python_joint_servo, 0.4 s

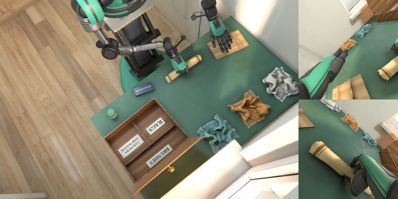R joints 18 4 -57 90 -16 -74 58, 410 74 800, 1 0 -100, 100 3 1, 6, tips 18 32 105, 18 62 106, 6 45 62, -10 42 57, -22 41 51. L joints -10 38 5 123 34 -62 8, 440 291 933, 14 -2 -99, -98 17 -14, 30, tips 56 -104 74, 27 -143 97, 4 -154 102, -18 -145 97, -40 -123 85. Torso joints 344. Base. Camera 946 -360 2203, -34 11 -93, 59 80 -12
right.servo_j([0.315, 0.065, -0.986, 1.570, -0.278, -1.297, 1.013])
right.gripper.move(0.006)
right.move_thumb(0.018, 0.032, 0.105)
right.move_index(0.018, 0.062, 0.106)
right.move_middle(0.006, 0.045, 0.062)
right.move_ring(-0.010, 0.042, 0.057)
right.move_little(-0.022, 0.041, 0.051)
left.servo_j([-0.175, 0.666, 0.087, 2.152, 0.599, -1.086, 0.135])
left.gripper.move(0.030)
left.move_thumb(0.056, -0.104, 0.074)
left.move_index(0.027, -0.143, 0.097)
left.move_middle(0.004, -0.154, 0.102)
left.move_ring(-0.018, -0.145, 0.097)
left.move_little(-0.040, -0.123, 0.085)
torso.move(0.344)
base.move(0.000, 0.000, 0.000)

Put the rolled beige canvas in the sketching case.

right.servo_j([0.318, 0.065, -0.979, 1.606, -0.271, -1.331, 0.996])
right.gripper.move(0.000)
right.move_thumb(0.018, 0.039, 0.103)
right.move_index(0.019, 0.056, 0.105)
right.move_ring(-0.010, 0.043, 0.056)
right.move_little(-0.021, 0.041, 0.051)
left.move_little(-0.040, -0.122, 0.086)
